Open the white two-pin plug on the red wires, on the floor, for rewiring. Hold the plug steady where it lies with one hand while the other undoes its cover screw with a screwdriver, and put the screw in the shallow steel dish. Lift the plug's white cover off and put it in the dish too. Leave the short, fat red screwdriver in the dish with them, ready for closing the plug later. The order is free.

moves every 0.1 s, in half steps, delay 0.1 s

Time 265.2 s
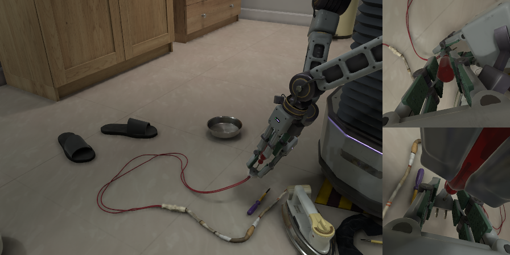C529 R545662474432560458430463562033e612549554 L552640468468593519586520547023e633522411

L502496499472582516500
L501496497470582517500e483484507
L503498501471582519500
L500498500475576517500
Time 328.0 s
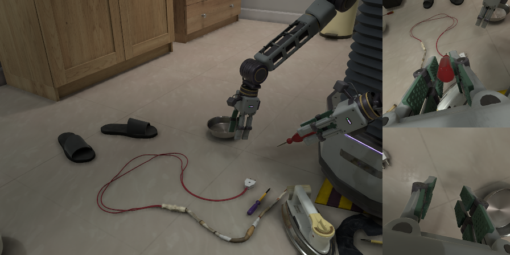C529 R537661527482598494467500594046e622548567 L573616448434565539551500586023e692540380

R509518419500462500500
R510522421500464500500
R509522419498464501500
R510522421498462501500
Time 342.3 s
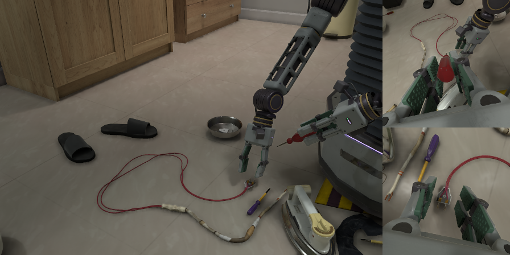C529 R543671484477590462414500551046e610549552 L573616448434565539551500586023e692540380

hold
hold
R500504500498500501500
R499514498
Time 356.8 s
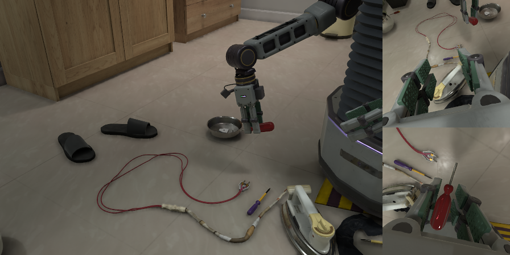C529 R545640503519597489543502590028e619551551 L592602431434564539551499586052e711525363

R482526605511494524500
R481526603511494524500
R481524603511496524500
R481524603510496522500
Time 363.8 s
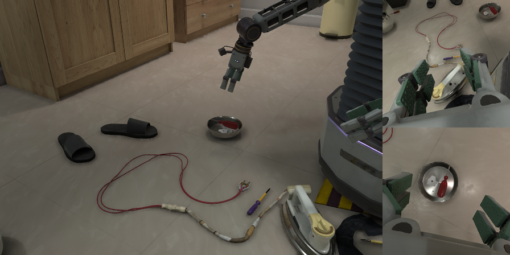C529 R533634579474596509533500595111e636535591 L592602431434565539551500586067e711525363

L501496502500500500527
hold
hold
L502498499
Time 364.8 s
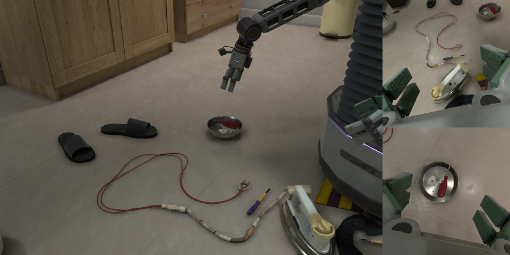C529 R533634579474596509533500595111e636535591 L592602431434565539551499586112e711525363

done
